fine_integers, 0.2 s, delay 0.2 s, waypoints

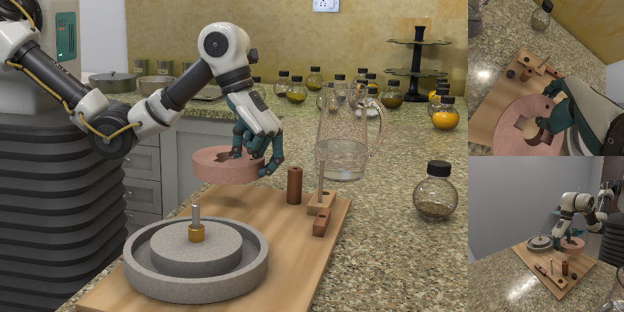R 568 -210 104, -24 5 -97, 95 -21 -25, 39, tips 15 19 124, 24 74 125, 6 74 125, -10 41 57, -21 41 52. Base. Camera 750 -1111 404, -22 93 -30, 97 24 1
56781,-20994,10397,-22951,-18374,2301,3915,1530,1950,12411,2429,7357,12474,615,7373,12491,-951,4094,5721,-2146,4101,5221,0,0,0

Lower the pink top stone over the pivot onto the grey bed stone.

59284,-31009,15283,-22970,-18204,2368,2449,1923,6096,10794,2171,5167,11869,503,5268,11738,-1015,4250,5573,-2158,4175,5102,-14,-8,1
